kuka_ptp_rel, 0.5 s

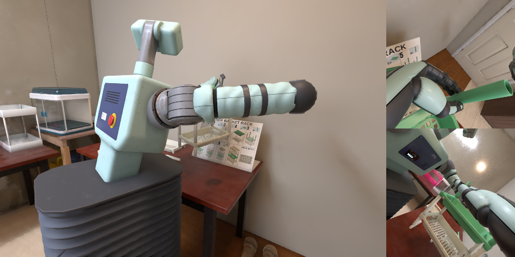R joints 95 70 -74 77 -53 113 50, 504 -189 967, -27 42 -86, -46 73 50, 25, tips 47 87 62, 22 120 82, 4 129 86. L joints 88 31 -27 60 133 -101 87, 619 -6 1010, -61 -74 -27, -74 40 55, 12, tips 9 -22 104, 20 -43 105, 7 -51 105. Torso joints 134. Base. Camera -206 -651 1109, 63 74 -24, 76 -64 2

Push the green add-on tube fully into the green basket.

R: PTP_REL {A1 1.55, A2 -16.40, A3 0.03, A4 -12.79, A5 1.95, A6 -3.21, A7 5.16}
R: GRIP(24.9)
L: PTP_REL {A1 -9.07, A2 -3.55, A3 -0.25, A4 -1.18, A5 -6.04, A6 4.86, A7 -10.73}
L: GRIP(0.0)
